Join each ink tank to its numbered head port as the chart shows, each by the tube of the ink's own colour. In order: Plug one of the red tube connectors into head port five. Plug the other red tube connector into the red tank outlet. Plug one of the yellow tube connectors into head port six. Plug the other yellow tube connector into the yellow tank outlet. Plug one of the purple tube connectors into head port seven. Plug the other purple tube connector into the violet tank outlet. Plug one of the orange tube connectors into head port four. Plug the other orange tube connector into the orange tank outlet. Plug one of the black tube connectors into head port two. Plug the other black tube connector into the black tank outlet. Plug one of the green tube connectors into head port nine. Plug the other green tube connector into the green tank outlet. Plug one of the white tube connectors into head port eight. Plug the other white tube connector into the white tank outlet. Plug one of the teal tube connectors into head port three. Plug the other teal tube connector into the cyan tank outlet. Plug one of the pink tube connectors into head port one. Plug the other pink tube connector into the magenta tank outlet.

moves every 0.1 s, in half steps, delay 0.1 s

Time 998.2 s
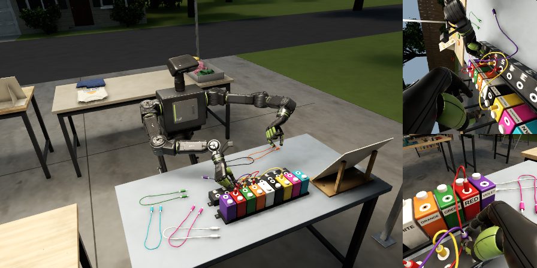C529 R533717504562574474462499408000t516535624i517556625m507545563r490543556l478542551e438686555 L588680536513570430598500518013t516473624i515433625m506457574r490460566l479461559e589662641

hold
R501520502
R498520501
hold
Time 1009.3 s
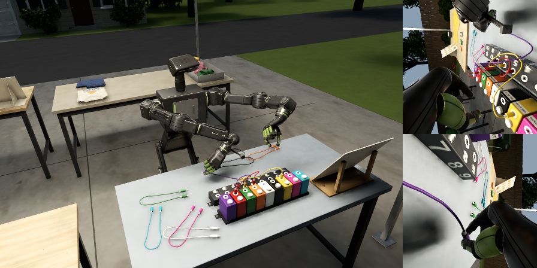C529 R500718539438576518472500404001t515537624i516560626m507545563r490543556l478542551e465660568 L580674526506571430600500509013t516473624i515433625m506457574r490460566l479461559e583658630

R500466472491500465500m500499501e450488463 L460468457499512498500
R500466472491500465500 L471476468500508500500
R498468473489500466500 L484486487500504500500
R500468472489500466500 L493494498
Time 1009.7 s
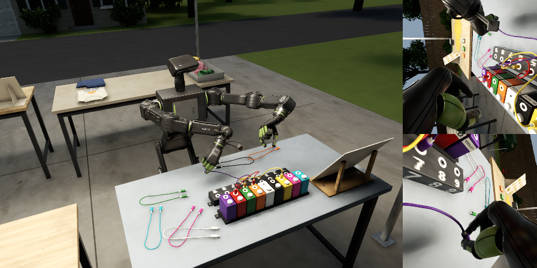C529 R501712532459591512472500404000t514537625i516559626m507544564r490542557l479542552e454655560 L573668517501571429600500501013t516473624i515433625m506457574r490460566l479461559e572652616

R500468472491500465500
R500470472491500465500
R498470471491500465500
R498470471489500466500
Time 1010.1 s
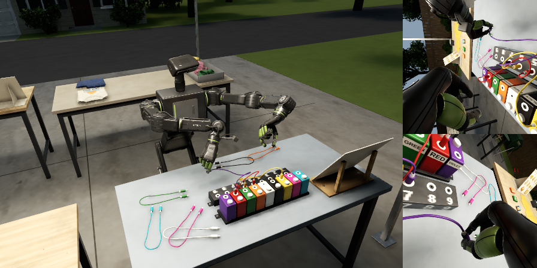C529 R502705525484599505472500404000t514537625i516559626m507544564r490542557l479542552e442651555 L573668517501571429600500501013t516473624i515433625m506457574r490460566l479461559e571651615

R498470473489500466500
R500470472491500465500
R500470472491500465500
R498472473491500465500
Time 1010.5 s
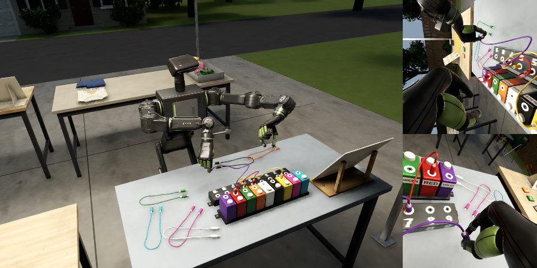C529 R504699518511599497472500404000t514537625i516559626m507544564r490542557l479542552e431650551 L573668517501571429600500501013t516473624i515433625m506457574r490460566l479461559e571651615

R498474473491500465500
R500472472491500465500
R500472472489500466500
R500472472489500466500
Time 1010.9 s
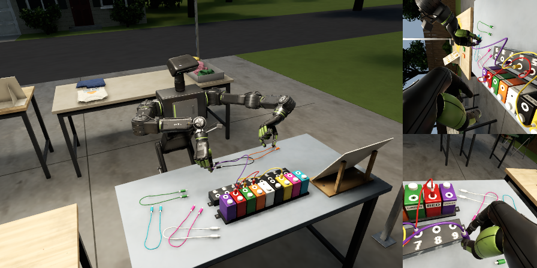C529 R505693512536593490472500404000t514537625i516559626m507544564r490542557l479542552e420652550 L573668517501571429600500501013t516473624i515433625m506457574r490460566l479461559e571651615

R500474472490500463500
R500474472491500465500
R499476475491500469500
R499480479492498473500
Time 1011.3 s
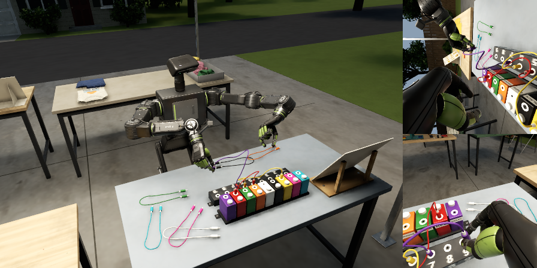C529 R506687505558580484473500404000t514537625i516559626m507544564r490542557l479542552e411656549 L573668517501571429600500501013t516473624i515433625m506457574r490460566l479461559e571651615

R498488490496498482500
Rt502509498i501493498m500500501
hold
hold
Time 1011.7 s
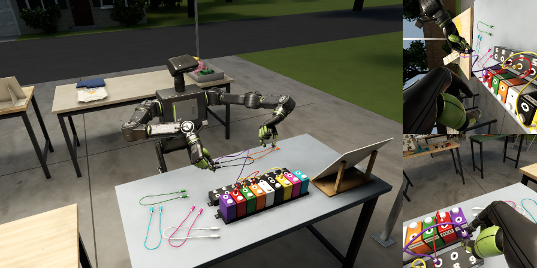C529 R507685503566573482473500404000t515537625i516560626m507544564r490542557l479542552e407659549 L573668517501571429600500501013t516473624i515433625m506457574r490460566l479461559e571651615

R498498501
hold
L498498505
hold
L498498505
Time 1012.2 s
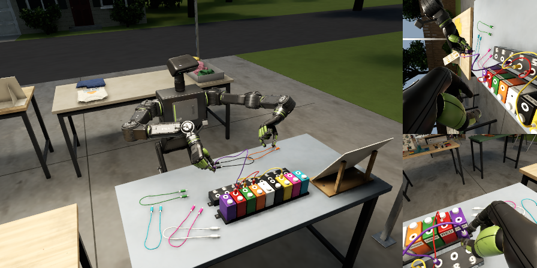C529 R507685502566573482473500404000t515537625i515560626m507544565r490542557l479542552e407659549 L573668517501571429600500501013t516473624i515433625m506457574r490460566l479461559e571651615

hold
hold
R507506485499504498500
R516514464499508496500
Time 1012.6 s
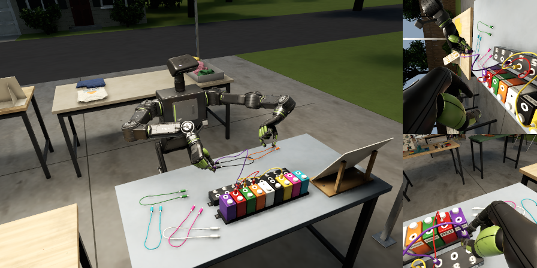C529 R507685502566573482473500404000t515537625i515560626m507544565r490542557l479542552e407659549 L573668517501571429600500501013t516473624i515433625m506457574r490460566l479461559e571652615

R522522451498508494500e535516497
R524524446497508493500e540514500
R524524446497510493500t502510497i502490497m500500499 Le494498496
R523526447498510494500t502511496i502488496r500501499
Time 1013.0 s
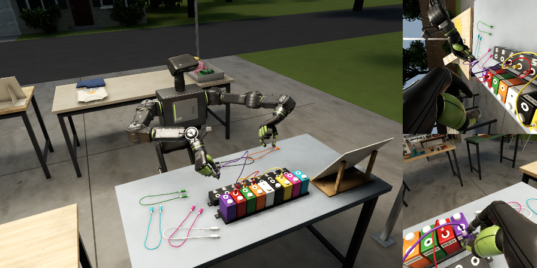C529 R512689492568570477468500405000t515537625i515560626m507544565r490542557l479542552e414661548 L573668517501571429600500501013t516473624i515433625m506457574r490460566l479461559e571652615

R521518449495508493500t502513495i502487495m500501499l500500499
R518526457498506494500t502514495i502485495
R513518467499504496500t502516494i502484495
R507514478t502517494m500500499
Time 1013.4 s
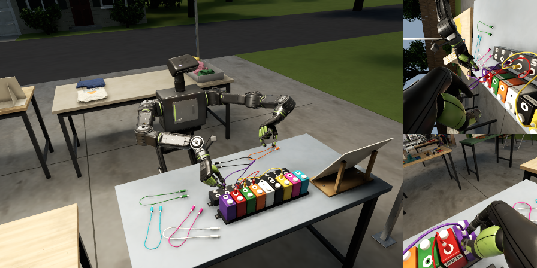C529 R517695481569567472463500407000t515537624i516559626m507545563r490543556l478542551e423666549 L573668517501571429600500501013t516473624i515433625m506457574r490460566l479461559e571651616

R501508491t502514495i502486495
Rt502509497i502490497r499500499
Rt501508497i501492497r499500500
Rm500500501
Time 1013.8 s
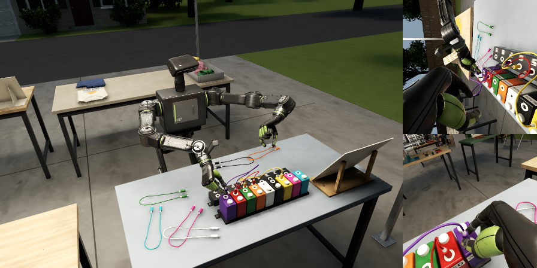C529 R518697477569567472462500408000t515537624i516559626m507545563r490543556l478542551e426667549 L573668517501571429600500501013t516473624i515433625m506457574r490460566l479461559e571651616

Rr500500501l500500501
Ri501492498
R498496501
R498498501
